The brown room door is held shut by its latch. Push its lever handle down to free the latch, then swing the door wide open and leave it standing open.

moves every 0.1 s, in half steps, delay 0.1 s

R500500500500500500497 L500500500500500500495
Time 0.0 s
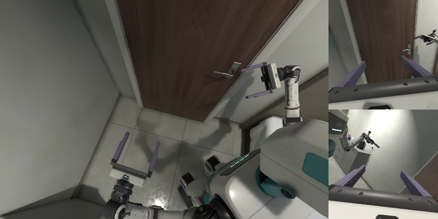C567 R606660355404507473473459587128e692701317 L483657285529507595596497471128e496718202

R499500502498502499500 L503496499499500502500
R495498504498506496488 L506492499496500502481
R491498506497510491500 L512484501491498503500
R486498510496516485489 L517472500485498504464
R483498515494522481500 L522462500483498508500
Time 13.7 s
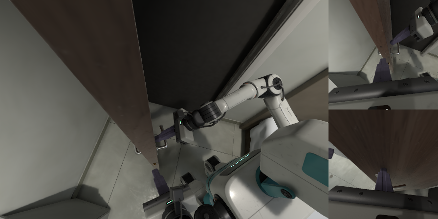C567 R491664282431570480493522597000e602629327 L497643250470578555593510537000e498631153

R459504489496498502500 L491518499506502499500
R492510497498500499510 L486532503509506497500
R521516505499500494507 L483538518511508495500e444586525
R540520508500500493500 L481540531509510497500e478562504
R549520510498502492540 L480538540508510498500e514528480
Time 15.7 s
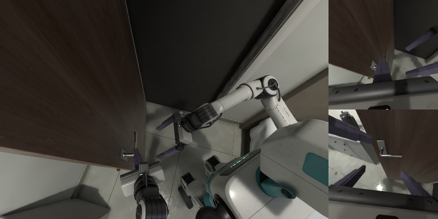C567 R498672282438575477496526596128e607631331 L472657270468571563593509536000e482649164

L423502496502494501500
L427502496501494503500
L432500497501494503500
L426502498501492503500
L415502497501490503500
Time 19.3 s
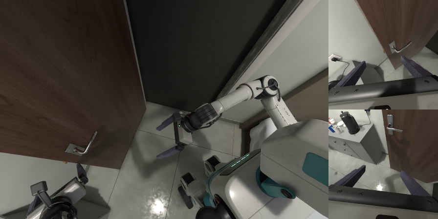C567 R498672282438575477496526596128e607631331 L412652244447577536571517568128e474654175

done
